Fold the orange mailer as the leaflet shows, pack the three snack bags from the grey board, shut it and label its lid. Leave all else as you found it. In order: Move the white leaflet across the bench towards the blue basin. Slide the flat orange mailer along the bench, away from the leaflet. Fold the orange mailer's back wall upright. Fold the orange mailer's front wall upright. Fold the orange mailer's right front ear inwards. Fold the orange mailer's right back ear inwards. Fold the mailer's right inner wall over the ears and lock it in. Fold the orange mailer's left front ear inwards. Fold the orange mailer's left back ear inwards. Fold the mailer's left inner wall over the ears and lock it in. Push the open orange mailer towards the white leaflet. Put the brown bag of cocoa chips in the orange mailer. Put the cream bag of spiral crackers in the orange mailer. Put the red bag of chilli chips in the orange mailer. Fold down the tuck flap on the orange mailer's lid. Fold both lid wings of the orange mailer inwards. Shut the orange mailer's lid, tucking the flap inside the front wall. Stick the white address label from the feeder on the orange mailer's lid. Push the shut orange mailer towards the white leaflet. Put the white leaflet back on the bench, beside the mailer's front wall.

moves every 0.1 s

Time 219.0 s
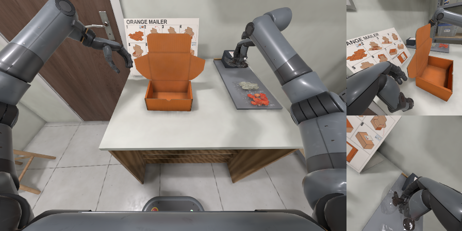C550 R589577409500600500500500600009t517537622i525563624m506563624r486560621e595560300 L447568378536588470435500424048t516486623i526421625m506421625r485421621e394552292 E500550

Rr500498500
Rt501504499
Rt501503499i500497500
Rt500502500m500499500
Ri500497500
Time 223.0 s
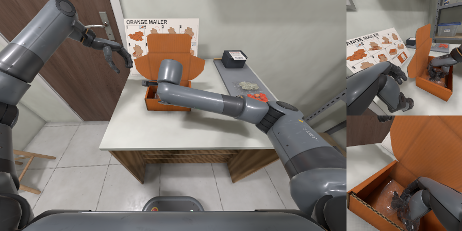C550 R495600363500600500503500600032t516523625i526572626m506572625r486568622e579572305 L447568378536588470435500424048t516486623i526421625m506421625r485421621e394552292 E500550

Rt501479499i502519499m500519499r498522499
Rt500486499
Rt500494499r499508499
Ri500501500
hold
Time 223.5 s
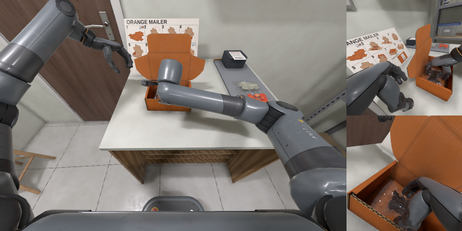C550 R495600363500600500503500600064t517506624i527587625m506587625r484587621e578572306 L447568378536588470435500424048t516486623i526421625m506421625r485421621e394552292 E500550

hold
hold
hold
hold
R500499500
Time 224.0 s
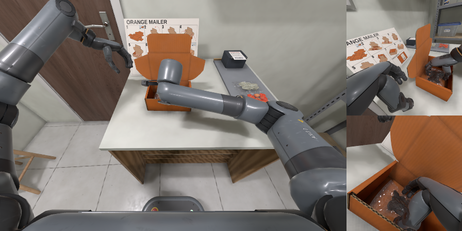C550 R495600363500600500503500600064t517506623i527587625m506587625r484587621e578572306 L447568378536588470435500424048t516486623i526421625m506421625r485421621e394552292 E500550

hold
hold
R500498500
R500485500
R501468500e499484505
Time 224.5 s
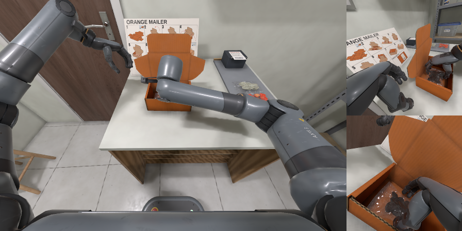C550 R495596363500600500503500600064t517506623i527587625m506587625r484587621e578571306 L447568378536588470435500424048t516486623i526421625m506421625r485421621e394552292 E500550

R501457499e499479506
R502456498
R506458495
R510460492
R515462488e509480500
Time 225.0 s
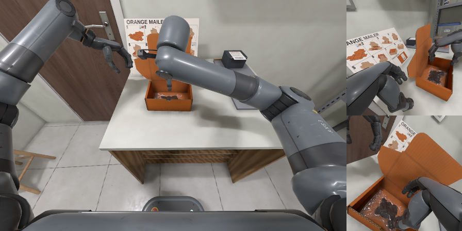C550 R498575360499600500503500600065t517506623i527587625m506587625r484587621e578561308 L447568378536588470435500424048t516486623i526421625m506421625r485421621e394552292 E500550

R517464485e518467497
R512476489e515471497
R505490495500500499500
R501499500
hold
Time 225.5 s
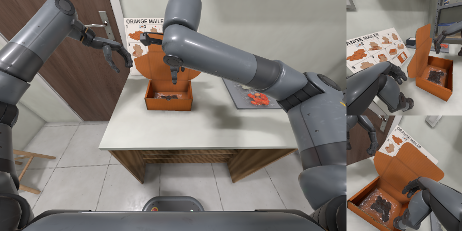C550 R503564356500600500503500600065t517506623i527587625m506587625r484587621e584551307 L447568378536588470435500424048t516486623i526421625m506421625r485421621e394552292 E500550

hold
hold
R522502496t500496500i500504500m500504500r500504500
R545504494t500490500i501510500m500510500r499510500
R556505492t500486500i501514500m500514500r499512500
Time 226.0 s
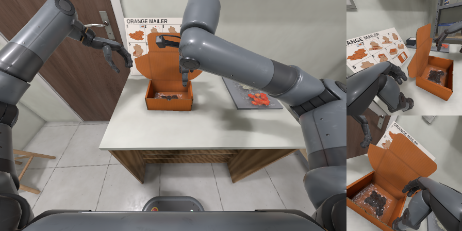C550 R512565355500600500503500600073t517502624i528592625m506592625r483591621e592553303 L447568378536588470435500424048t516486623i526421625m506421625r485421621e395552292 E500550

R556505491t500485499i501511500m500515500r499512500
R554505492t500491498i501506499r499508500e542501464
R551505495i500504499r499507500e538497462
R551504501
R551505508
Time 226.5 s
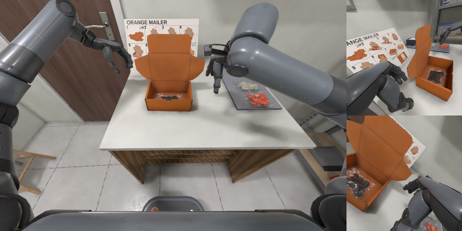C550 R543569353500600501503499600096t517488622i529604624m506607625r482607621e614555283 L447569378536588470435500424048t516486623i526421625m506421625r485421621e394552292 E500550

R549504517
R547504524500499500500
R546504528
R546504529
R546503529500500500500
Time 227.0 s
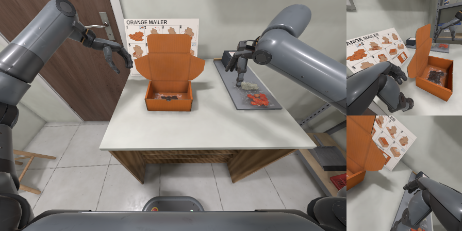C550 R569571366500600500502500600096t517488622i529605624m506607625r482607621e620554272 L447569378536588470435500424048t516486623i526421625m506421625r485421621e394552292 E500550

R546504529500499500500
R547504529
R546504529
R546503529
R545505528501499499500
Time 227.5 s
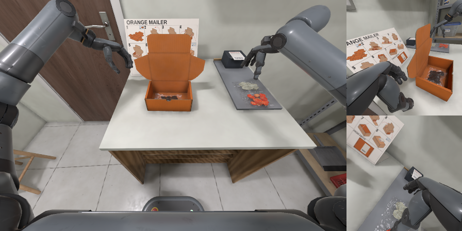C550 R594573381499600500500500600096t517488622i529605624m506607625r482607621e619555274 L447569378536588470435500424048t516486623i526421625m506421625r485421621e394552292 E500550

R538512524
R529522518e496506507
R516536510e500509499
R506544504
R500531500500500500500
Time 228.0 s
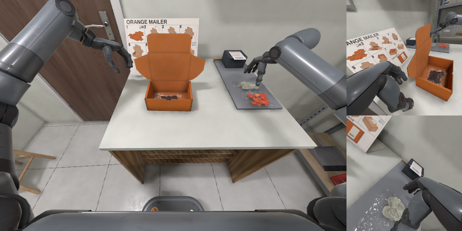C550 R605589388500600500500500600096t517488622i529605624m506607625r482607621e618559276 L447568378536588470435500424048t516486623i526421625m506421625r485421621e394552292 E500550

R499511500
hold
hold
hold
hold
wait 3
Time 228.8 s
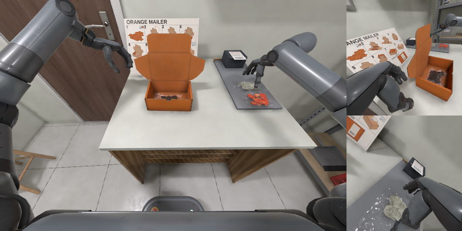C550 R605590388500600500500500600096t517488622i529605624m506607625r482607621e618560276 L447568378536588470435500424048t516486623i526421625m506421625r485421621e394552292 E500550

hold
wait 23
R501510500t500511502i500495501m500496500r500496500
R502521500t500516502i499490501m500490500r501490500
R503527500t500516501i499489500m500488500r501489500
R503524500t500512500i499492499m500488500r501489500
